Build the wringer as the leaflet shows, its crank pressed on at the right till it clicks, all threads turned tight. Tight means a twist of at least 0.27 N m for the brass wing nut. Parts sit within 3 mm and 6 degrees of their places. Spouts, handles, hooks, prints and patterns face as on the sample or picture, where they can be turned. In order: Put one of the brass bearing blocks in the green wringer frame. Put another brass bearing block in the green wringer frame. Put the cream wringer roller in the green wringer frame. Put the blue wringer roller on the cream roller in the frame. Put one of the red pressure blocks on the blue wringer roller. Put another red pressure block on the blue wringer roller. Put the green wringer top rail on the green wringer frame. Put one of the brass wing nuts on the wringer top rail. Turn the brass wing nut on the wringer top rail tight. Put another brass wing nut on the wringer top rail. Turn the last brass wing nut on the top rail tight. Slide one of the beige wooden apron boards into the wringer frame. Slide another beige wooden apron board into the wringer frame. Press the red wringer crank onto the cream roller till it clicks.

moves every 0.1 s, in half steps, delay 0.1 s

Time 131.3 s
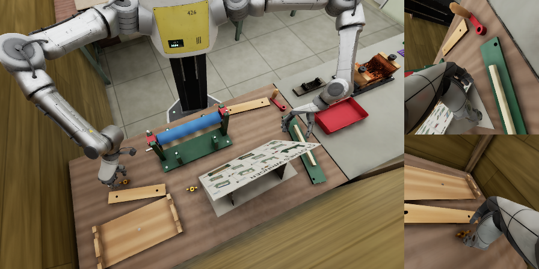C564 R403704294500600499457500410021t514525634i517577636m506547580r489543572e366596360 L601698344491574434574460446076t511495634i525403636m507402635r489402631e627608436

L520510485523470507500
L520508483523470507500
L518508484523470507500
L516508484524470509500
L514508485521470508500
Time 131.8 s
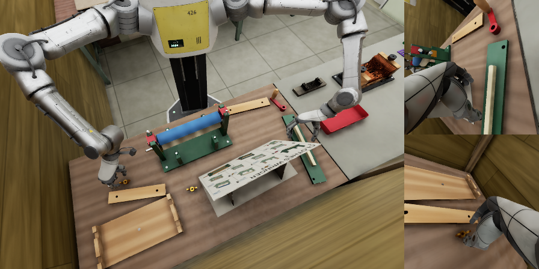C564 R403704294500600499457500410021t514525634i517577636m506547580r489543572e366596360 L607701340501587450589476461076t511495634i525403636m507402635r489402631e625611428

L515508487521470508500
L513506487521470508500
L511506488523468507500
L511506488523468507500
L509506489524470509500
